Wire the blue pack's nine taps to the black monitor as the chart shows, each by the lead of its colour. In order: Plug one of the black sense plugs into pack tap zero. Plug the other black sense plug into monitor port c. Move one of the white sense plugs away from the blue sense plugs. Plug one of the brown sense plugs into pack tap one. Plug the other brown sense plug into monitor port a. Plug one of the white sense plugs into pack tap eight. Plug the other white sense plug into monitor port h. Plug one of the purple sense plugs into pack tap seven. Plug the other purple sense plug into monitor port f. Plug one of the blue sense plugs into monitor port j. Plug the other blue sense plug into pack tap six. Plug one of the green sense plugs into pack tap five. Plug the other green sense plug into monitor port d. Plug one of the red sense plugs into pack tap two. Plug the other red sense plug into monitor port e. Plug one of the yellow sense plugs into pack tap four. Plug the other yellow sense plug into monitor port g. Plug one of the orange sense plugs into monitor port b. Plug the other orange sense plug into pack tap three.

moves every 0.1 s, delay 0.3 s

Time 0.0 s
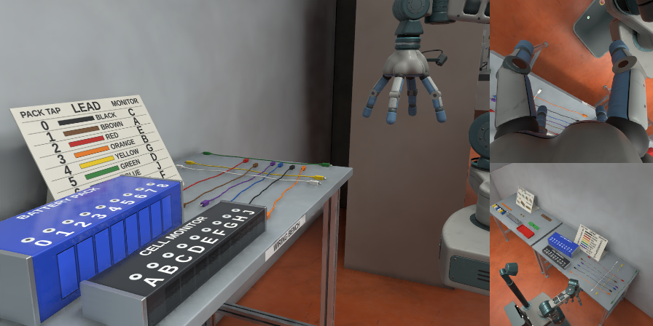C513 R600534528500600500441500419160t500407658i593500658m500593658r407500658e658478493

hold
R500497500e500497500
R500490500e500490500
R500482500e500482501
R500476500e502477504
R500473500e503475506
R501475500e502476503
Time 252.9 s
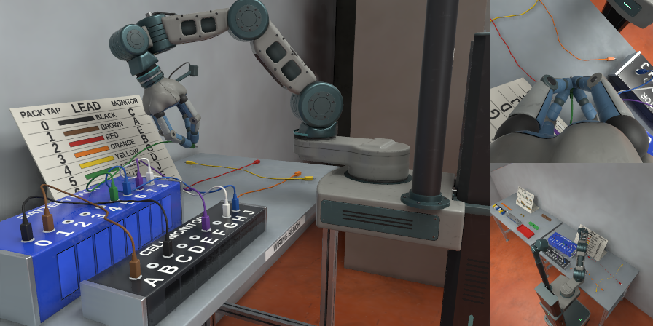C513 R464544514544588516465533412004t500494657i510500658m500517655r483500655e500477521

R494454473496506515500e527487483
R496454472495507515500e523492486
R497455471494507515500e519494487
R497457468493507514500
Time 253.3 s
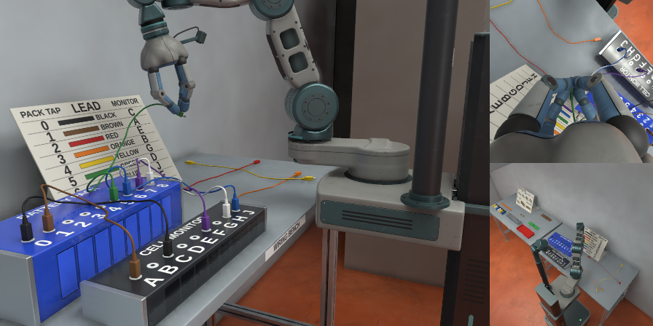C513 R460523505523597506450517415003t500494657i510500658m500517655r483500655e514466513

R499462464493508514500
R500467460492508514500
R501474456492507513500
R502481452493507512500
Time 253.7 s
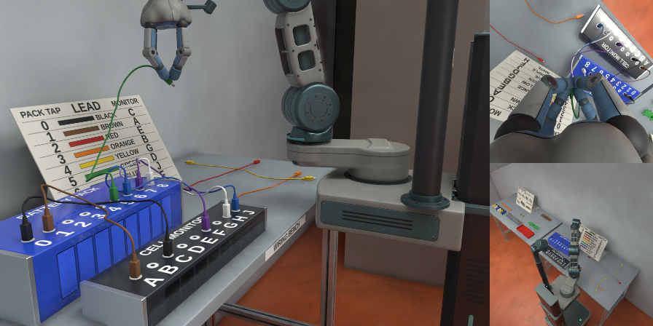C513 R458504491502600495440497420003t500494657i510500658m500517655r483500655e523463508

R503488449494507511500
R504495448494507510500
R506503448495507510500
R507511450497508510500
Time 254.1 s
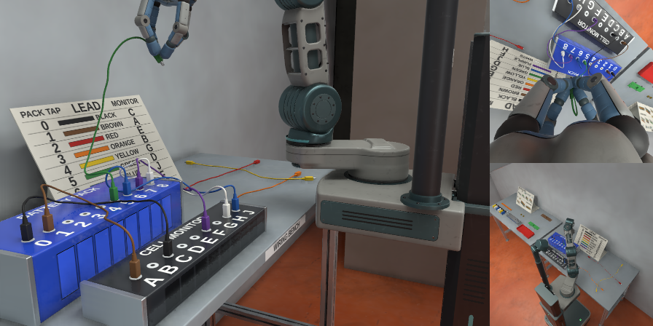C513 R458494472482597486434477429003t500494657i510500658m500517655r483500655e530462502

R509520451500509509500
R510528455503510509500
R512535461505510508500
R513539466506510508500
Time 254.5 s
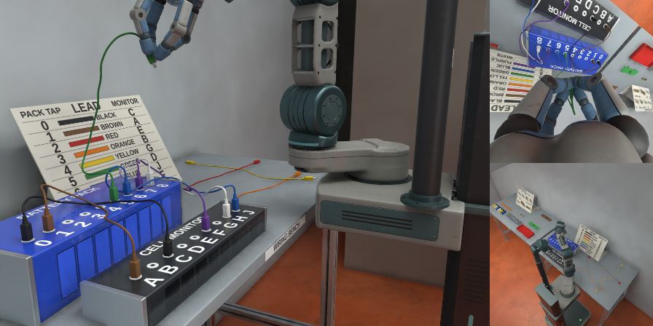C513 R460496450466593483430463438003t500494657i510500658m500517655r483500655e537461495

R513543469506510508500
R513546471507510508500
R511548477507510508500
R510550481507509509500
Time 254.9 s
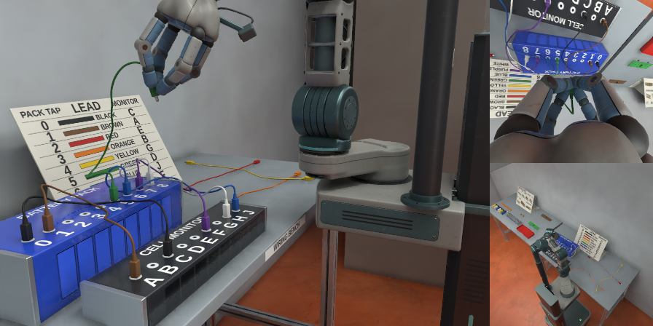C513 R464512433454589495426459446003t500494657i510500658m500517655r483500655e543461484

R509553487507509509500
R508553491506509509500
R508551494505508508500
R508548497504506506500
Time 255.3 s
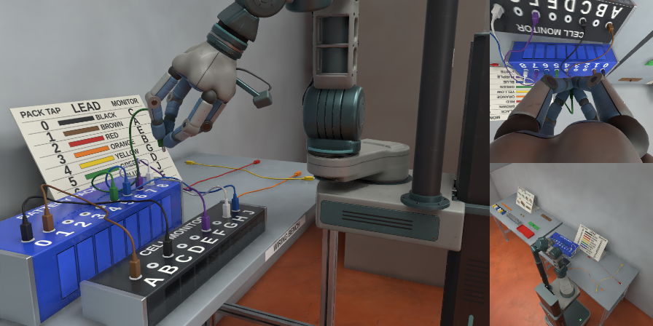C513 R469532424444582512424455453003t500494657i510500658m500517655r483500655e543461471

R508542497503504504500
R508534497502502503500
R507526498501501502500
R505519498500501501500
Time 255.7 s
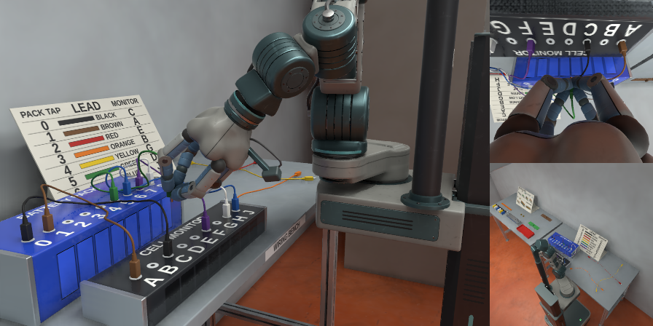C513 R472553422437574524425450458003t500494657i510500658m500517655r483500655e542465453

R503512499
R502507499500500500500
hold
hold
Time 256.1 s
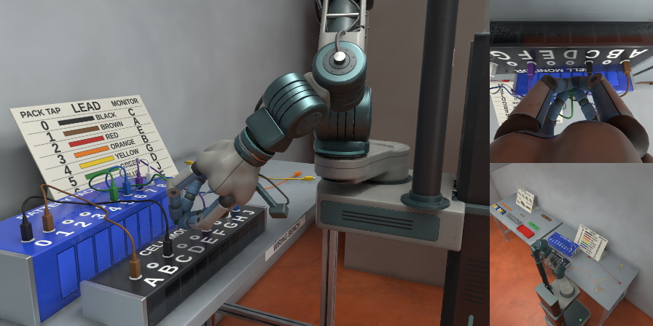C513 R474564421436572526425448459003t500494657i510500658m500517655r483500655e541469443

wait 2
R500501501
R501503501500500499500
R501505501499500498500
R501506501499500498500
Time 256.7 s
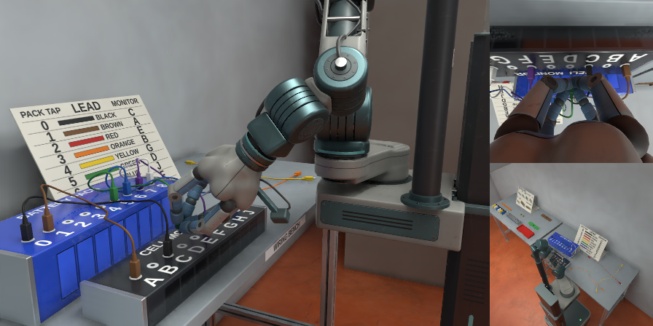C513 R475565421436572526425448459003t500494657i510500658m500517655r483500655e541469442

R501505501499500498500
R501505500
R500505500
R500506500
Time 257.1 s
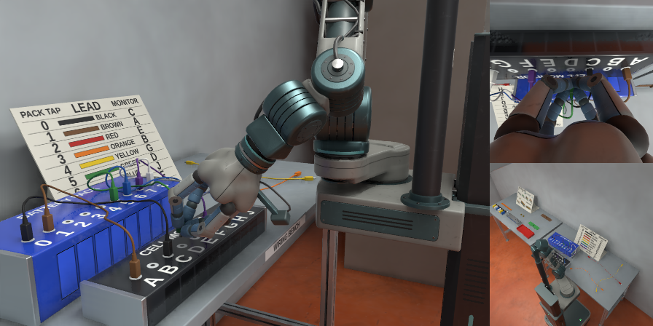C513 R475567421437573526424449459003t500494657i510500658m500517655r483500655e541469442

R500505500
R500504500
R500503500
R500503501
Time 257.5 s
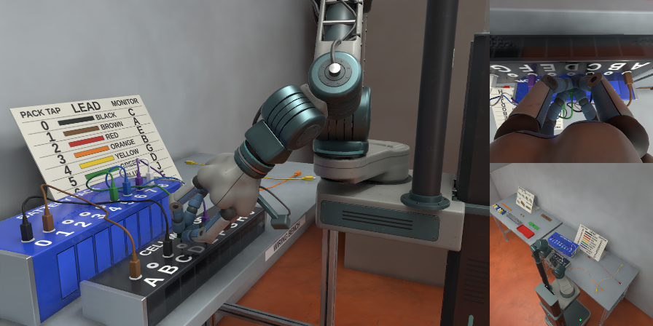C513 R475569421438574525424450459003t500494657i510500658m500517655r483500655e540470441

R500503501499500499500
R500503501498500497500
R500503501497500494500
R499503501496500491500
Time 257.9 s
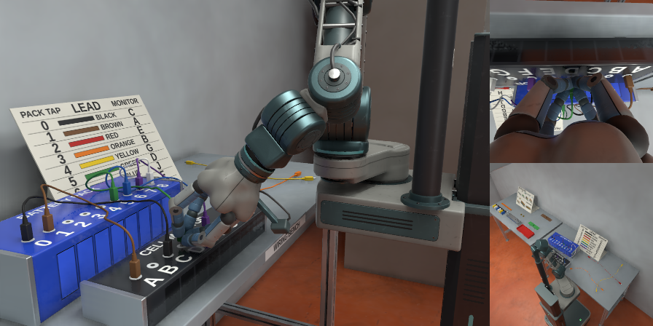C513 R475571421438574525424450459003t500494657i510500658m500517655r483500655e540471440

R499505501495500488500
R500500500501500501500
hold
hold
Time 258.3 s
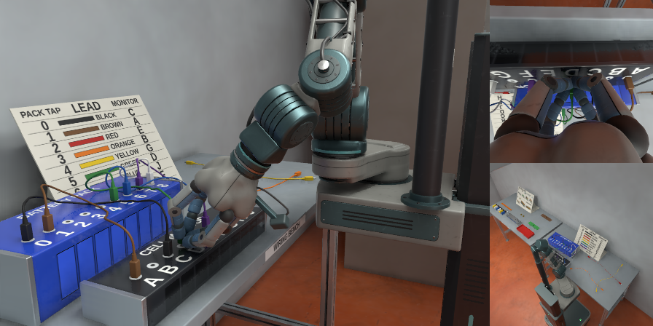C513 R475571421443579522420454461003t500494657i510500658m500517655r483500655e538469444

R500499501
hold
hold
hold
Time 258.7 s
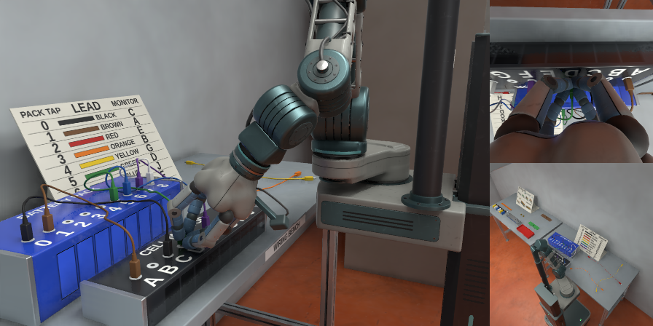C513 R475571421443578523421453461003t500494657i510500658m500517656r483500655e538469444

R501500500
R501502499498500496500
R500503500496499491500
R499505501494499488500
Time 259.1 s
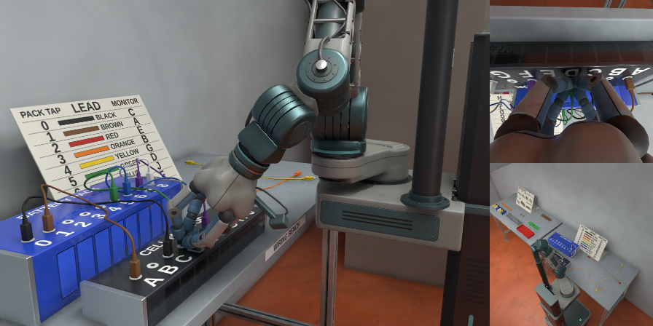C513 R475571421443579523421453461003t500494657i510500658m500517656r483500655e538469444

R499507501494500488500
R500506500496500491500
R500500499501500501500
hold
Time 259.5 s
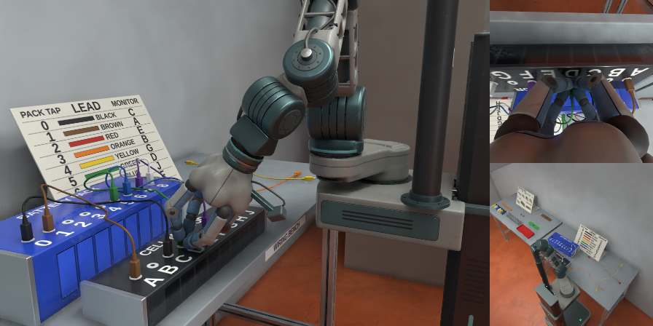C513 R475572421450585518417459463003t500494657i510500657m500517655r483500655e536468449

R500501500
hold
hold
hold
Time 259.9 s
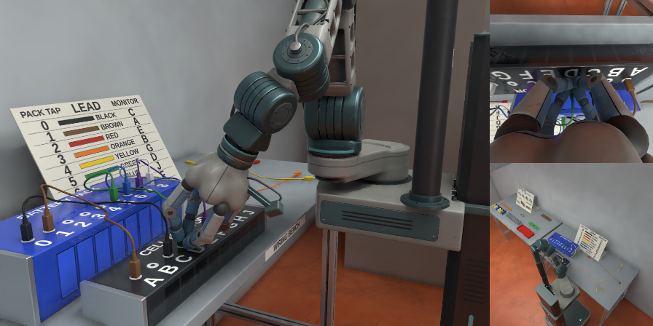C513 R475572421452586518415461464003t500495657i510500658m500517656r483500655e535468450

R500501500499500499500
R500502500498500496500
R499504500496500493500
R499505500495499491500
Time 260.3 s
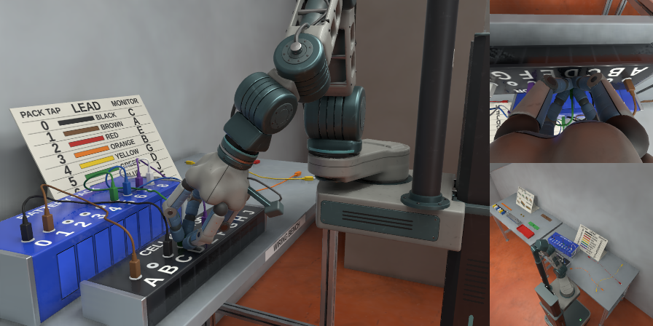C513 R475572421452586518415461464003t500495657i510500658m500517656r483500655e535467450

R499506500495499490500
R499506500497500492500
hold
R499507500
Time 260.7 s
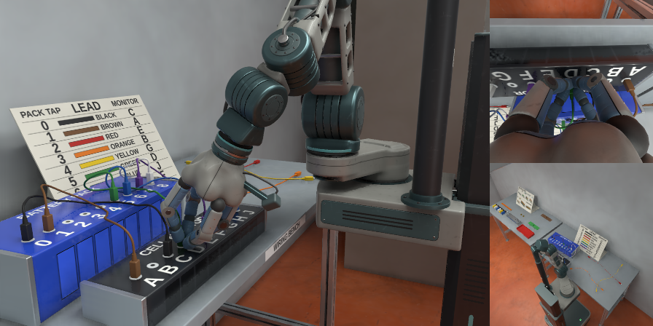C513 R475572421459590513413465465003t500495657i510500658m500517655r483500655e533467454

hold
hold
hold
hold
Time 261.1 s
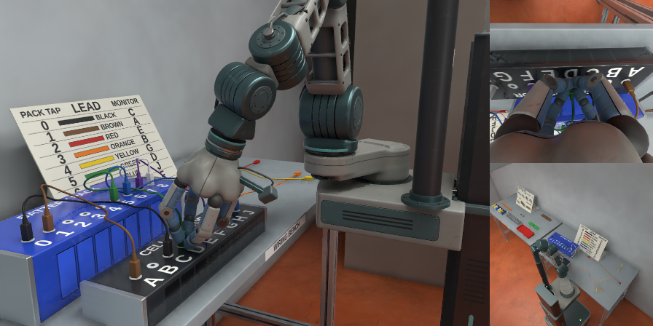C513 R475572420464593511411469466003t500495656i510500658m500517655r483500655e532466456

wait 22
R499501500500500500500t500519487i468500477m500473483r527500483
R499504500500500499500t500509493i480500486m500481490r519500490
R499507501499500498500t500493499i499500496m500496498r504500498
Rt500484502i510500500m500504502r496500502
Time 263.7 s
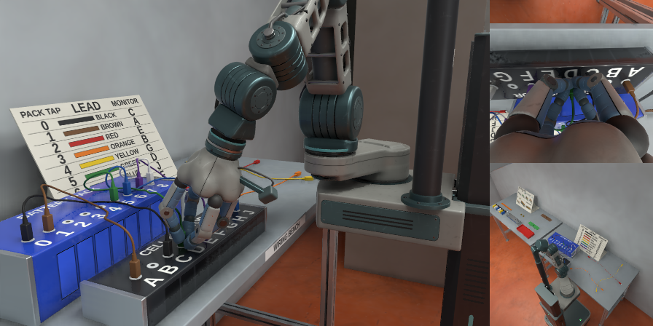C513 R475572420464593511411469466003t500495656i510500658m500517655r483500655e532466456

Rt500486501i510500500m500504502r496500502
Rm500504502r496500502
Rt500489503i510500503
Rt500488504i511500504r498500501
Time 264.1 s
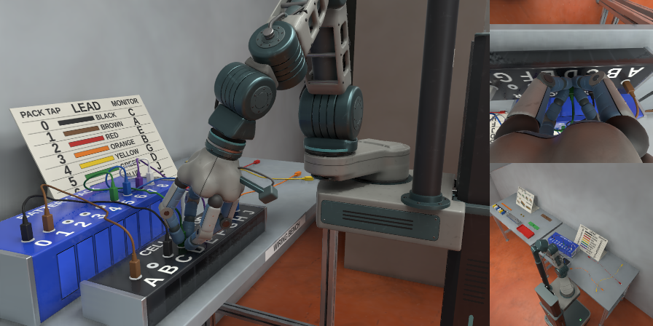C513 R475572420464593511411470467011t500489656i512500656m500519656r481500656e532466456

Rt500487505i512500505m500502501
R501502501t500486506i513500505
R503500500t500483506i516500505m500504501r499500500
R507496499t500483505i515500504m500504500
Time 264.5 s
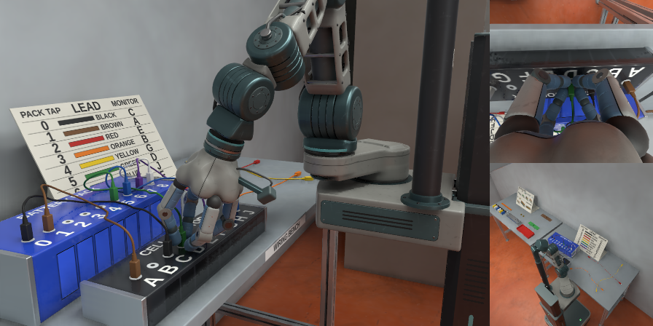C513 R475572420465593510411470467017t500485654i515500655m500521658r478500658e531466456

R513491497t500484504i513500503
R520485496t500488503i507500501r500500499
R522478497501499500500t500490500i505500499m500508499r491500499
R518469503501499499500t500493498i507500498m500513499r485500499
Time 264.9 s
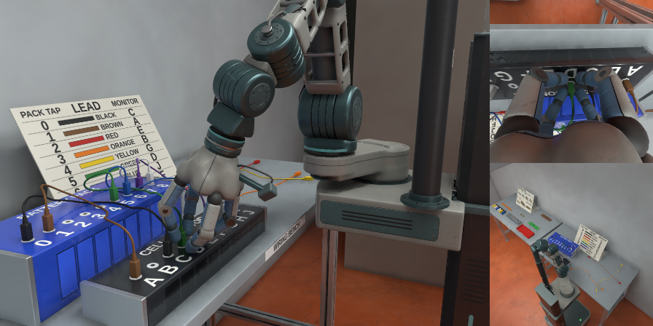C513 R476571420465593510411470467028t500476657i526500658m500524658r477500658e532466457

R511462512501498498500t500497497r486500500
R506456521501497496500t500500498i504500499
R503454528502496495500m500503500
R502457534502494494500
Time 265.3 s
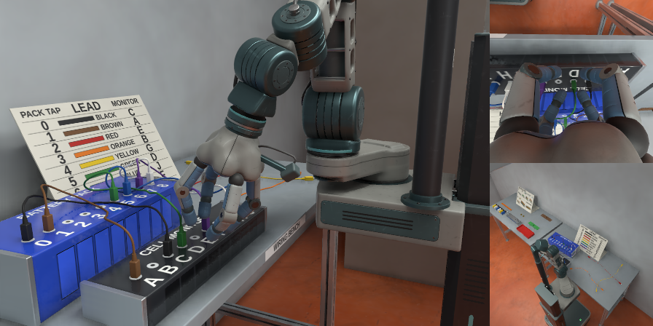C513 R484561419465593510411471465050t500461659i535500658m500531658r470500657e539463463

R502462540503493492500
R503469546504492491500
R503477549504492491500
R503485552504492491500
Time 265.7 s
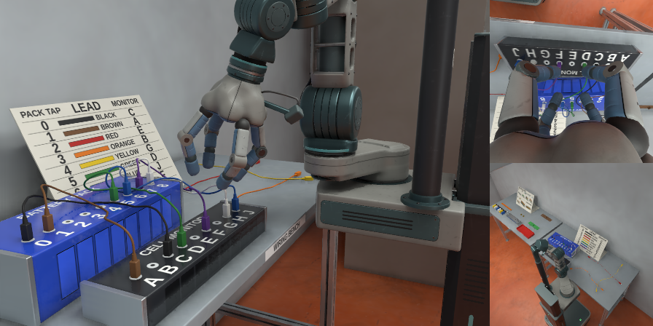C513 R486543430471595509412477459058t500461657i539500658m500538657r462500657e544461479

R503492555504492491500
R503497557504493491500
R503499557504493492500
R504501557504493492500
